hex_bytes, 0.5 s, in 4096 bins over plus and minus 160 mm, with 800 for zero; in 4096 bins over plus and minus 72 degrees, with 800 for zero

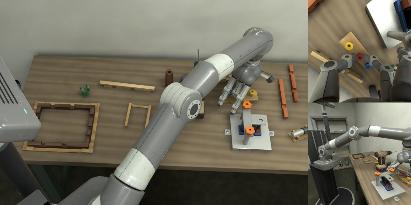R 341 1228 913, -2 100 -2, -64 -3 -76, 14, tips 0 -20 175, 30 109 169, 0 18 177, -30 109 170. Base. Camera 1282, -1 82 57, 100 1 0

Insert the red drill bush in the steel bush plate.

8238AB4DF8038027BAFFF8008008008007878428008008008007BA81F800800800
